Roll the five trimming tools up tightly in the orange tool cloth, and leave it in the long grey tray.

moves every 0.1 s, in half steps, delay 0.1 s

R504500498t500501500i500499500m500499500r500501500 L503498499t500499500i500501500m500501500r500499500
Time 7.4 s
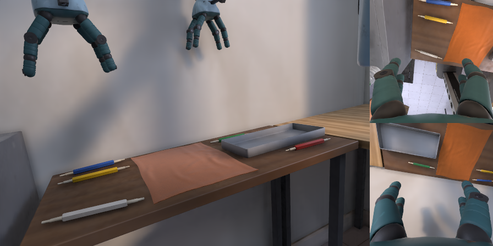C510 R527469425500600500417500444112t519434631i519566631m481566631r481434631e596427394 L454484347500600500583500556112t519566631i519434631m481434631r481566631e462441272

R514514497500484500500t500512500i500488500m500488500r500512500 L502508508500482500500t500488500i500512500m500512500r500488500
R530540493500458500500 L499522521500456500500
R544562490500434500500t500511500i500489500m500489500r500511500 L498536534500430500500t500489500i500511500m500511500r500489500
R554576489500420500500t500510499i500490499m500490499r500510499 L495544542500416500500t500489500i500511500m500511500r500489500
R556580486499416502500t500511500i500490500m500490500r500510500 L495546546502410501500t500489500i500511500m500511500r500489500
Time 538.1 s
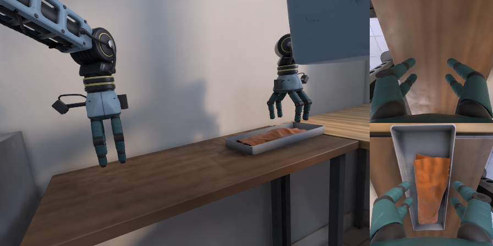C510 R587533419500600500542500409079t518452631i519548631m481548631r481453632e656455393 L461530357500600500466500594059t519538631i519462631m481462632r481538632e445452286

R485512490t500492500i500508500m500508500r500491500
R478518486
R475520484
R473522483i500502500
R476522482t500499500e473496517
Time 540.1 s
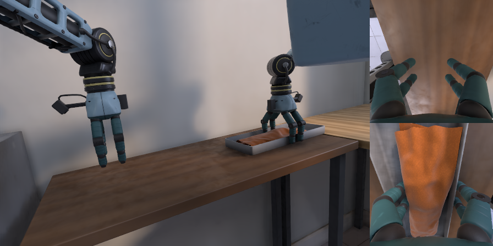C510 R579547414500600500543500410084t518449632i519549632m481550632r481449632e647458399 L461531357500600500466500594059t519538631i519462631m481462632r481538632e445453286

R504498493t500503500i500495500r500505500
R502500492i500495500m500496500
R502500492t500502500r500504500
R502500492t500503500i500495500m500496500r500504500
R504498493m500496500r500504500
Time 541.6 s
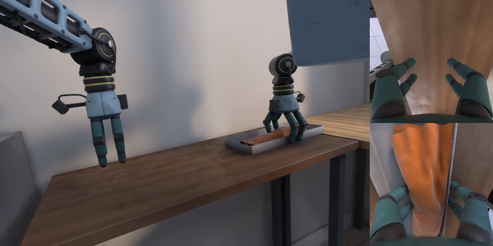C510 R580547412500600500543500410061t518461631i519538631m481538631r481461631e648459398 L461530357500600500466500594059t519538631i519462631m481462632r481538632e445453286

Ri500498500
Rr500501500
hold
hold
Rm500499500
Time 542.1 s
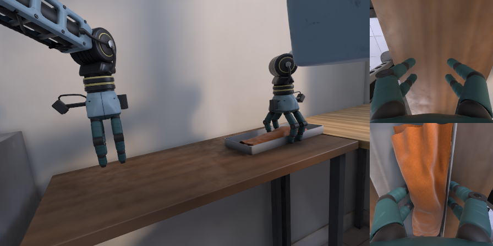C510 R580547412500600500543500410060t518461631i519538631m481538631r481461631e648459398 L461530357500600500466500594059t519538631i519462631m481462632r481538632e445453286

R501500498
hold
hold
hold
R500498500
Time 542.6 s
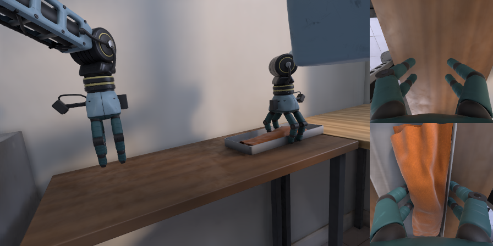C510 R580547412500600500543500410060t518462631i519538631m481538631r481461631e648459398 L461530357500600500466500594059t519538631i519462631m481462632r481538632e445453286

R499498502t500499500i500500499m500501500r500499500
R498498504t500496500i500504500m500504500r500496500
R498500504t500495500i500506500m500506500r500495500
R498500504t500492500i500510500m500509500r500492500
R498498504t500495500i500506500m500506500r500495500
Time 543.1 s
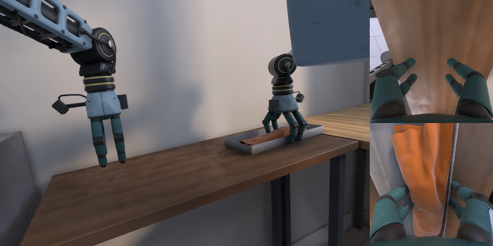C510 R580547413500600500543500410068t518458631i519541631m481542631r481458631e647459399 L461531357500600500466500594059t519538631i519462631m481462632r481538632e445453286

R498498504t500493500i500508500m500508500r500492500
R498496504t500495500
hold
R499494502
R500482500
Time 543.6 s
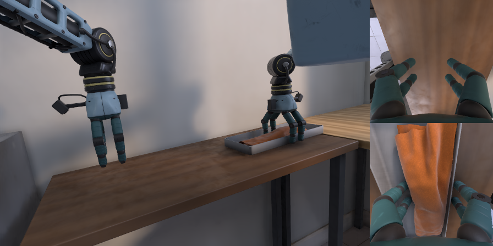C510 R579547414500600500543500410085t518450631i519550631m481550631r481449631e647459399 L461530357500600500466500594059t519538631i519462631m481462632r481538632e445453286

R500466500
R503452499
R504446500
R511444504
R514444508
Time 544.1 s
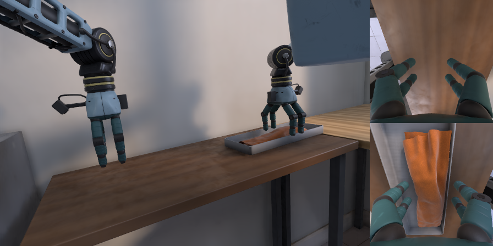C510 R580540414500600500543500410085t518449631i519551631m481551631r481449631e649457398 L461530357500600500466500594059t519538631i519462631m481462632r481538632e445453286

R514458508
R509476505500500500500
hold
hold
hold
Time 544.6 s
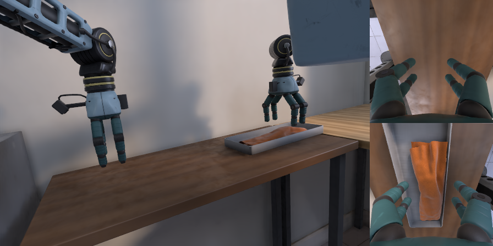C510 R582534415500600500543500410085t518449631i519551631m481551631r481449631e652456396 L461530357500600500466500594059t519538631i519462631m481462632r481538632e445453286

hold
R525504509t500495500i500506500m500505500r500495500
R552510522
R574516531
R582518534
R578524533t500499500
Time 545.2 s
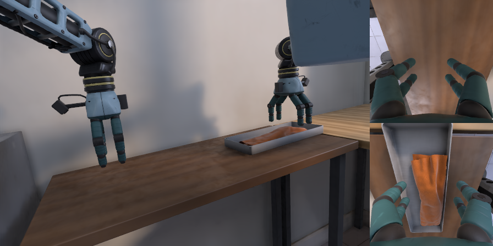C510 R587535418500600500543500410095t518445631i519555631m481555631r481445632e656457393 L461531357500600500466500594059t519538631i519462631m481462632r481538632e445453286

R571530529
R552538522
R535542515
R521546507
R514546503
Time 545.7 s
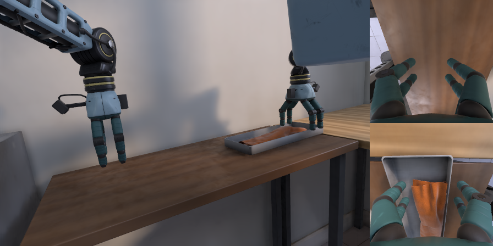C510 R600542424500600500543500410096t518444631i519556631m481555631r481444632e662459388 L461530357500600500466500594059t519538631i519462631m481462632r481538632e445453286

R509534496
R508518489
R507506483
R508500481
R508498481
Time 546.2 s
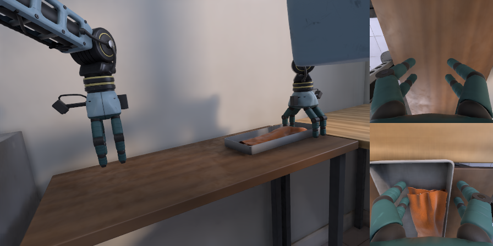C510 R602547423500600500543500410096t518444631i519556631m481556631r481444632e662460388 L461530357500600500466500594059t519538631i519462631m481462632r481538632e445453286

R508498481
hold
R505500491
hold
hold
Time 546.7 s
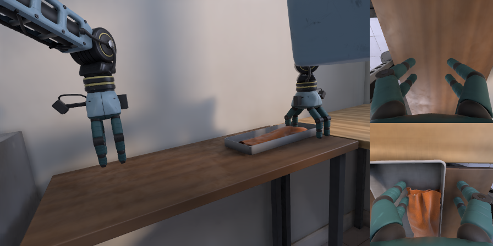C510 R603547421500600500543500410096t518444631i519556631m481556631r481444631e664461386 L461530357500600500466500594059t519538631i519462631m481462632r481538632e445453286

hold
hold
hold
R497492505
R494482511
R493468512
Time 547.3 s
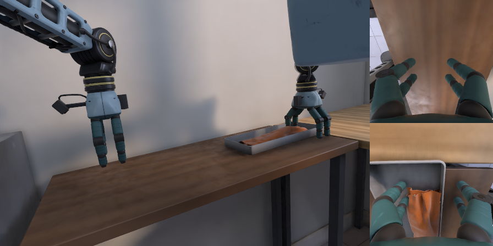C510 R603547421500600500543500410096t518444631i519556631m481556631r481444631e664461386 L461530357500600500466500594059t519538631i519462631m481462632r481538632e445453286

R493456508
R490448501
R481444494
R464448487
R449454481
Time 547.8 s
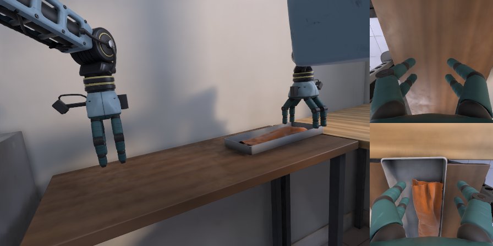C510 R601538422500600500543500410096t518444631i519556631m481556631r481444631e664460386 L461530357500600500466500594059t519538631i519462631m481462632r481538632e445453286

R437458477
R437462474
R452472479
hold
hold
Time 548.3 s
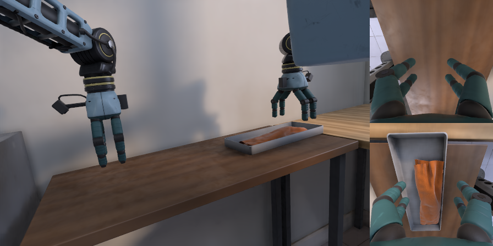C510 R590531418500600500543500410096t518444631i519556631m481556631r481444631e659458390 L461531357500600500466500594059t519538631i519462631m481462632r481538632e445453286

hold
hold
R504470505
R508444511
R510420515
R512412516
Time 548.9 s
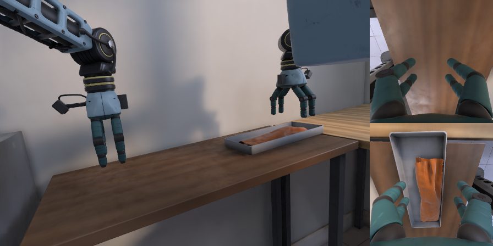C510 R590528418500600500543500410096t518444631i519556631m481556631r481444631e659457390 L461531357500600500466500594059t519538631i519462631m481462632r481538632e445453286

R513408518
R513412518
R509434512
hold
hold
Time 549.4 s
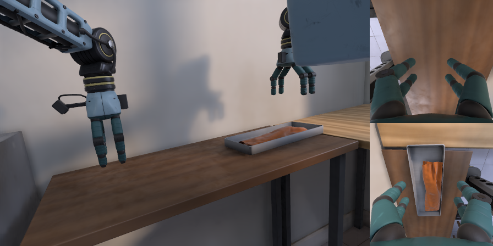C510 R592511422500600500543500410096t518444631i519556631m481556631r481444631e661455389 L461530357500600500466500594059t519538631i519462631m481462632r481538632e445453286

hold
hold
hold
hold
hold
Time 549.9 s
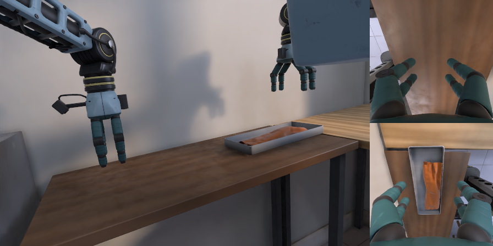C510 R592509422500600500543500410096t518444631i519556631m481556631r481444631e661455389 L461530357500600500466500594059t519538631i519462631m481462632r481538632e445453286

hold
hold
hold
hold
hold
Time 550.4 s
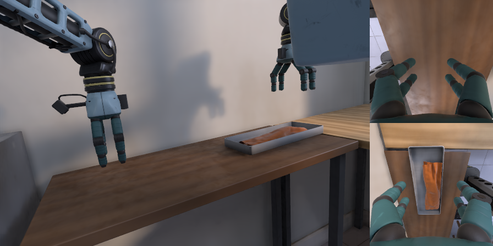C510 R592509422500600500543500410096t518444631i519556631m481556631r481444631e661455389 L461530357500600500466500594059t519538631i519462631m481462632r481538632e445453286

done
